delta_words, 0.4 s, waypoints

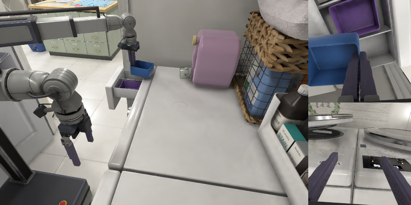R -210 471 361, 0 100 0, 16 0 99, 80. L -110 470 937, 3 99 10, -93 -1 36, 2. Camera 1513, 1 62 79, 100 -2 0

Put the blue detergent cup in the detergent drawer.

R left 1 L left 53 away 55 ccw 11 close 2
